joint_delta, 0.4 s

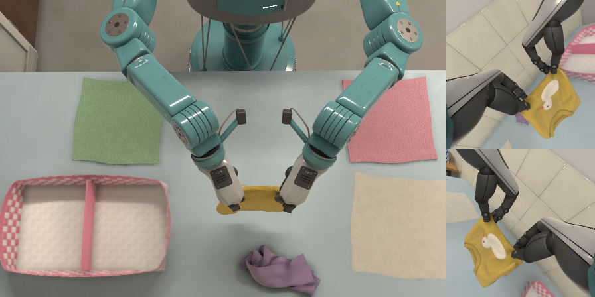R joints 104 12 -69 54 71 -68 24, 703 -47 1073, 4 15 -99, 94 34 9, 0, tips 16 38 125, 20 52 126, 6 52 126. L joints 102 13 -65 56 67 -70 24, 702 55 1073, 4 -15 -99, -94 33 -9, 1, tips 16 -37 125, 21 -54 126, 2 -52 125. Torso joints 242. Base. Camera 837 -69 2042, -23 -1 -97, -1 100 0

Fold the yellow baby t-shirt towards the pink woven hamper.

Rt503534483i499479489m499487493 L500500500500500500500499t504466483i498522489m502511494 B500500500
